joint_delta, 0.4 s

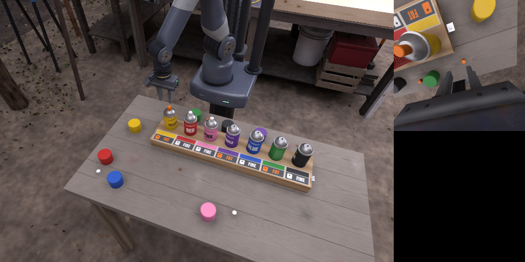R joints 30 22 119 0 39 -31, 315 -146 112, 0 1 -100, 1 -100 -1, 35. Torso joints 554. Base. Camera 1019 262 820, -62 -23 -75, -37 93 2

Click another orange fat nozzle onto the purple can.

R527627514493357478500 B500500500
